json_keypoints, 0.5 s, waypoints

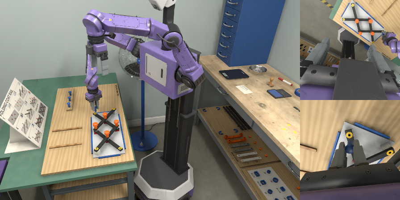R 433 -244 95, 0 0 -100, -99 -12 0, 20. L 520 75 529, 0 0 -100, 0 -100 0, 94. Base. Camera 948 993 1001, -52 -66 -54, -79 61 2
{"right": {"points": [432.5, -244.4, 214.9, 452.8, -241.6, 94.9, 412.7, -246.5, 94.8]}, "left": {"points": [520.5, 75.2, 648.7, 520.5, 18.2, 528.7, 520.5, 132.2, 528.8]}, "base": [0.0, 0.0, 0.000]}

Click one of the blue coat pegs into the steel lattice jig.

{"right": {"points": [434.1, -254.7, 202.2, 444.2, -253.2, 82.2, 424.4, -255.6, 82.2]}, "left": {"points": [520.5, 75.4, 648.6, 520.5, 18.3, 528.7, 520.6, 132.3, 528.6]}}
